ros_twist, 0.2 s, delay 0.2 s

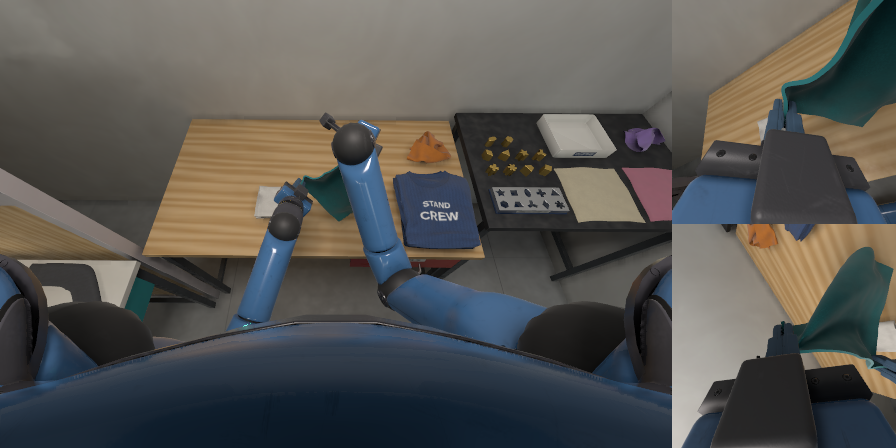R 588 -78 1229, 68 -21 -71, -60 39 -70, 3. L 566 115 1082, 89 -4 -46, -33 -75 -57, 7. Base. Head 0 63. Camera 94 0 1742, 46 0 -89, 0 -100 0

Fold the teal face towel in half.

right_twist: {linear: {x: -0.031, y: -0.050, z: -0.035}, angular: {x: 0.00, y: 0.11, z: 0.35}}
right_gripper: {position: 0.000}
left_twist: {linear: {x: -0.016, y: 0.016, z: 0.055}, angular: {x: 0.40, y: 0.25, z: -0.38}}
left_gripper: {position: 0.000}
cmd_vel: {linear: {x: 0.000, y: 0.000}, angular: {z: 0.00}}
head: {pan: 0.00, tilt: 0.00}
